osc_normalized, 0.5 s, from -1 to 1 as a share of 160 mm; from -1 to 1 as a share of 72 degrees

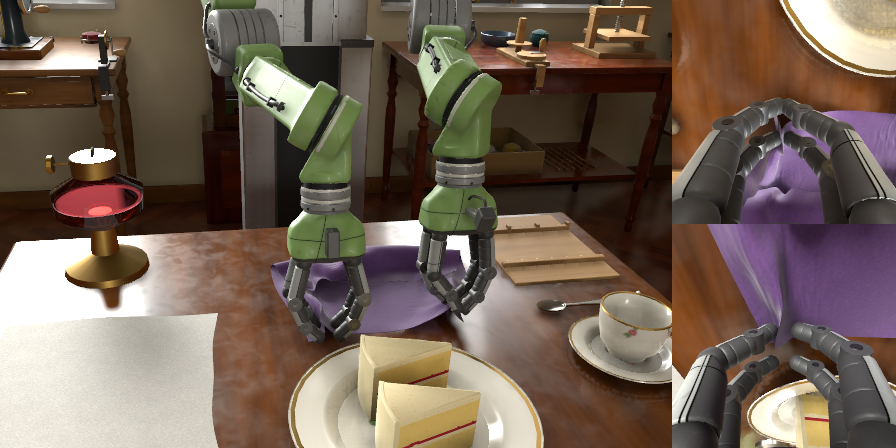R 609 -84 779, 21 0 -98, 3 100 0, 11, tips 18 -13 146, 18 15 146, -18 13 147, -18 -13 147. L 603 85 801, 21 0 -98, -3 -100 0, 0, tips 18 4 147, 18 -6 149, -18 -8 147, -18 7 147. Base. Camera 1274 -225 1247, -88 20 -43, 20 98 3

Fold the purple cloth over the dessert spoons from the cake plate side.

[0.005, 0.020, 0.000, 0.000, 0.000, 0.000, 1.00, 0.000, 0.045, 0.000, 0.000, -0.036, 0.001, 0.000, -0.043, 0.001, 0.000, 0.054, 0.001, 0.000, 0.000, 0.000, 0.000, 0.000, 0.000, 1.00, 0.000, 0.000, 0.000, 0.000, 0.000, 0.000, 0.000, 0.000, 0.000, 0.000, 0.000, 0.000, 0.000, 0.000, 0.000]
